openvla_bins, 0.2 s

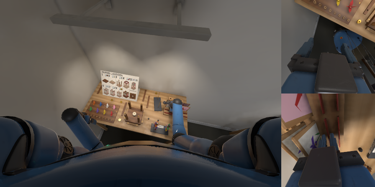R 309 171 981, 3 42 91, -22 89 -40, 15. L -395 218 704, -8 46 89, 100 4 6, 94. Base. Camera 965, 0 -54 -84

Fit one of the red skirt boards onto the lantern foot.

128 131 133 128 129 128 41 128 128 128 128 128 128 255 128 128 128
